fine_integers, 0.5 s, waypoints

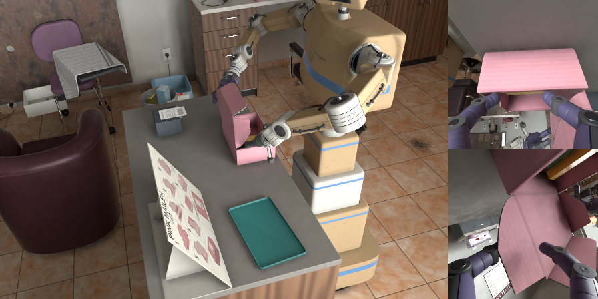R 465 -121 1034, 55 80 -25, -68 60 42, 43, tips 0 -30 146, 0 30 147. L 381 140 967, -1 -73 -69, 100 -1 0, 57, tips 0 34 145, 0 -39 145. Base. Camera 779 1359 1924, -17 -78 -61, -97 25 -5
46459,-12069,103402,-4920,18733,9815,4345,0,-3018,14576,0,2987,14677,38097,13970,96692,17537,17286,-7543,5680,0,3410,14522,0,-3929,14527,0,0,0

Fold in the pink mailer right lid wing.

40814,-9181,103972,-3059,19344,9279,4369,0,-3007,14579,0,3019,14606,37810,14036,95076,17667,17511,-7407,4202,0,2993,14530,0,-2744,14531,5,22,1
